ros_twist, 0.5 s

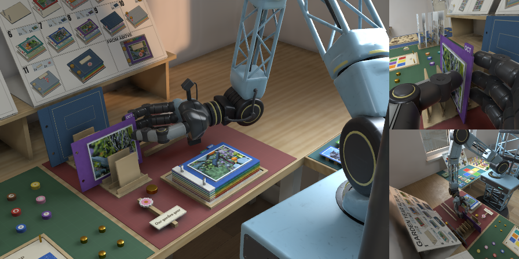R 609 151 93, 24 97 -6, 96 -25 -17, 12, tips 0 -1 169, 30 34 178, 0 34 178, -30 35 178. Camera -335 735 747, 68 -54 -50, -62 -78 0

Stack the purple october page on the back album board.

twist: {linear: {x: 0.001, y: 0.007, z: 0.000}, angular: {x: 0.00, y: 0.00, z: 0.00}}
gripper: {position: 0.000}
thumb: {thumb_x: 0.000, thumb_y: 0.016, thumb_z: -0.010}
index: {index_x: 0.000, index_y: -0.020, index_z: -0.001}
middle: {middle_x: 0.000, middle_y: -0.020, middle_z: -0.001}
ring: {ring_x: 0.000, ring_y: -0.020, ring_z: -0.001}
